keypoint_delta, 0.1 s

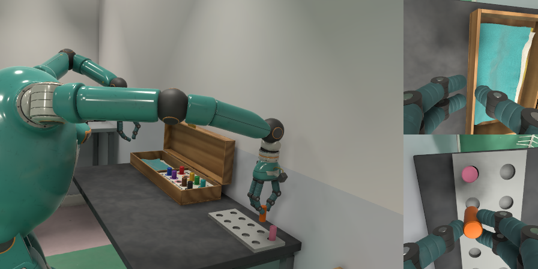R 212 416 1041, 0 100 1, -88 1 -48, 10, tips 0 -14 145, 12 14 147, -12 12 146. L -299 350 1617, 22 97 12, 85 -25 46, 8, tips 0 13 145, 12 -13 147, -12 -12 147. Base. Camera 508, 1 19 98, 100 -6 0

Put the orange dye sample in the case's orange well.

R496485504490500496508500506t500508497i500492497m500495498 L500500500504499502496502498t500500500i500500500m500500500 B500500500
